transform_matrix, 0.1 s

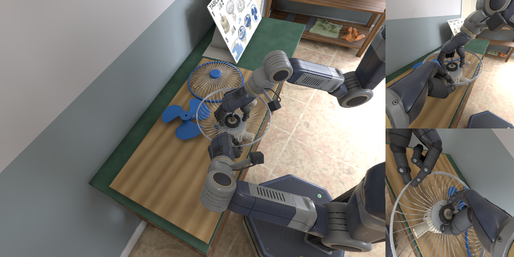R 415 -12 122, -1 -1 -100, 84 55 -1, 62, tips 15 8 125, 24 85 125, 7 85 125, -10 41 62, -22 40 57. L 355 94 149, -27 -54 -80, -76 63 -17, 0, tips 17 -40 124, 19 -52 125, 7 -45 63, -10 -43 56, -22 -41 51. Base. Camera 270 417 757, 34 -44 -83, -87 -48 -10
right matrix: -0.546 0.838 -0.007 0.415 0.838 0.546 -0.009 -0.012 -0.004 -0.011 -1.000 0.122; gripper: 0.062; thumb: 0.015 0.008 0.125; index: 0.024 0.085 0.125; middle: 0.007 0.085 0.125; ring: -0.010 0.041 0.062; little: -0.022 0.040 0.057
left matrix: -0.593 -0.758 -0.269 0.355 -0.559 0.629 -0.540 0.094 0.579 -0.170 -0.798 0.149; gripper: 0.000; thumb: 0.017 -0.040 0.124; index: 0.019 -0.052 0.125; middle: 0.007 -0.045 0.063; ring: -0.010 -0.043 0.056; little: -0.022 -0.041 0.051
base: 0.000 0.000 0.000

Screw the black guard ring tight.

right matrix: -0.844 0.536 -0.003 0.416 0.536 0.844 -0.011 -0.012 -0.003 -0.011 -1.000 0.122; ring: -0.010 0.041 0.063
left matrix: -0.593 -0.759 -0.269 0.356 -0.559 0.629 -0.540 0.094 0.579 -0.170 -0.797 0.149; thumb: 0.020 -0.053 0.119; index: 0.020 -0.038 0.119; middle: 0.007 -0.045 0.062; ring: -0.011 -0.044 0.055; little: -0.021 -0.041 0.051
